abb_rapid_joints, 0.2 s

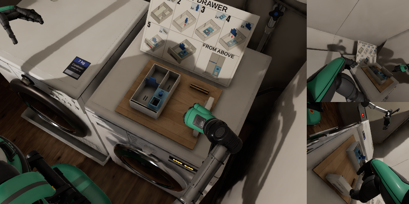R joints 75 61 -50 70 116 -78 -113, 609 -348 124, 57 14 -81, -24 97 0, 29, tips 15 16 125, 15 77 126, 7 44 75, -10 40 66, -21 39 59. L joints 21 33 38 118 94 -91 36, 433 299 248, 6 -90 -44, -99 0 -12, 96, tips 15 12 123, 21 -106 124, 4 -106 125, -13 -107 122, -28 -104 102. Torso joints 214. Base. Camera 222 -512 978, 34 33 -88, 66 -75 -2
T_ROB_R: MoveAbsJ [74.6,60.7,-50.2,70.0,116.5,-78.2,-112.9], vmax, fine, tool0;
T_ROB_R: g_MoveTo 29.3;
T_ROB_R: Set_thumb [15.0,16.1,124.5];
T_ROB_R: Set_index [15.1,76.9,125.8];
T_ROB_R: Set_middle [6.5,44.0,74.7];
T_ROB_R: Set_ring [-9.6,40.4,66.2];
T_ROB_R: Set_little [-21.0,38.6,59.5];
T_ROB_L: MoveAbsJ [20.8,33.2,37.5,118.3,94.0,-90.6,35.7], vmax, fine, tool0;
T_ROB_L: g_MoveTo 96.0;
T_ROB_L: Set_thumb [15.0,12.0,123.1];
T_ROB_L: Set_index [21.1,-105.7,124.2];
T_ROB_L: Set_middle [4.0,-106.2,125.3];
T_ROB_L: Set_ring [-12.6,-106.9,121.5];
T_ROB_L: Set_little [-28.1,-104.4,102.2];
Set_torso [213.9];
Set_base [0.0,0.0,0.0];

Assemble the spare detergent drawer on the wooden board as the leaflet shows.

T_ROB_R: MoveAbsJ [74.7,59.5,-50.5,68.4,115.9,-78.1,-113.5], vmax, fine, tool0;
T_ROB_R: Set_thumb [14.9,16.4,124.5];
T_ROB_R: Set_index [15.1,76.5,125.8];
T_ROB_R: Set_middle [6.4,43.4,75.1];
T_ROB_R: Set_ring [-9.7,39.7,65.6];
T_ROB_R: Set_little [-20.7,38.6,59.5];
T_ROB_L: MoveAbsJ [20.8,33.2,37.5,118.3,94.0,-90.5,35.6], vmax, fine, tool0;
